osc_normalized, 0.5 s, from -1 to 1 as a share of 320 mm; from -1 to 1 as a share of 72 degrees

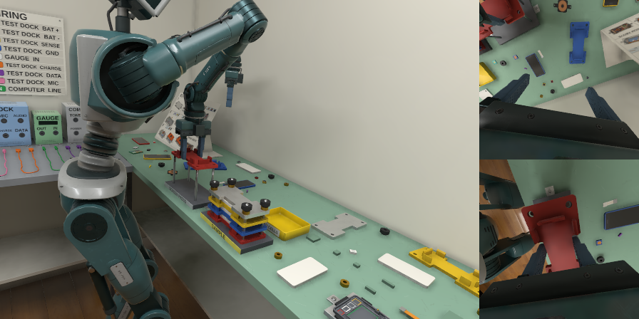R 251 32 961, 0 1 -100, 97 25 1, 52. L 430 198 1128, 1 0 -100, 36 93 0, 110. Base. Camera -4 -953 1269, 39 88 -29, 92 -37 11

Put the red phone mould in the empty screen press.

[0.000, -0.001, -0.038, 0.000, 0.000, 0.000, 0.24, 0.000, 0.000, 0.000, 0.000, 0.000, 0.000, -1.00, 0.000, 0.000, 0.000]
